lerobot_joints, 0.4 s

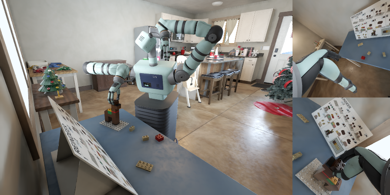R joints 108 56 -69 126 100 -118 136, 517 -75 891, 6 -1 -100, 100 -7 6, 26, tips 13 19 104, 19 58 105, 5 57 105. L joints 170 72 -82 123 -122 155 -129, 329 152 1136, 0 0 -100, -82 -57 0, 81, tips 13 10 103, 18 -89 104, 3 -90 105. Torso joints 102. Base. Camera 1114 412 1194, -85 -40 -34, -43 90 0
{"right_j1.pos": 107.6, "right_j2.pos": 55.7, "right_j3.pos": -69.4, "right_j4.pos": 126.3, "right_j5.pos": 100.1, "right_j6.pos": -118.4, "right_j7.pos": 136.2, "right_grip.pos": 32, "right_thumb_x.pos": 13.0, "right_thumb_y.pos": 19.5, "right_thumb_z.pos": 104.4, "right_index_x.pos": 19.5, "right_index_y.pos": 58.0, "right_index_z.pos": 104.8, "right_middle_x.pos": 5.0, "right_middle_y.pos": 57.5, "right_middle_z.pos": 105.4, "left_j1.pos": 170.4, "left_j2.pos": 71.9, "left_j3.pos": -81.9, "left_j4.pos": 123.2, "left_j5.pos": -122.2, "left_j6.pos": 154.8, "left_j7.pos": -129.1, "left_grip.pos": 100, "left_thumb_x.pos": 12.7, "left_thumb_y.pos": 10.3, "left_thumb_z.pos": 103.3, "left_index_x.pos": 17.8, "left_index_y.pos": -89.0, "left_index_z.pos": 104.3, "left_middle_x.pos": 3.4, "left_middle_y.pos": -89.5, "left_middle_z.pos": 105.2, "t1.pos": 102.3, "forward.pos": 0.0, "left.pos": 0.0, "turn_left.pos": 0.0}

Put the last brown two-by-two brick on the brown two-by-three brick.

{"right_j1.pos": 106.4, "right_j2.pos": 55.4, "right_j3.pos": -69.9, "right_j4.pos": 126.0, "right_j5.pos": 99.0, "right_j6.pos": -117.8, "right_j7.pos": 136.3, "right_grip.pos": 14, "right_thumb_x.pos": 15.5, "right_thumb_y.pos": 46.3, "right_thumb_z.pos": 94.5, "right_index_x.pos": 18.8, "right_index_y.pos": 46.1, "right_index_z.pos": 101.7, "right_middle_x.pos": 4.9, "right_middle_y.pos": 44.2, "right_middle_z.pos": 99.7, "left_j1.pos": 170.3, "left_j2.pos": 71.9, "left_j3.pos": -82.0, "left_j4.pos": 123.1, "left_j5.pos": -122.3, "left_j6.pos": 154.7, "left_j7.pos": -129.2, "left_grip.pos": 100, "left_thumb_x.pos": 12.7, "left_thumb_y.pos": 10.3, "left_thumb_z.pos": 103.3, "left_index_x.pos": 17.8, "left_index_y.pos": -89.0, "left_index_z.pos": 104.3, "left_middle_x.pos": 3.4, "left_middle_y.pos": -89.5, "left_middle_z.pos": 105.2, "t1.pos": 102.1, "forward.pos": 0.0, "left.pos": 0.1, "turn_left.pos": 0.0}
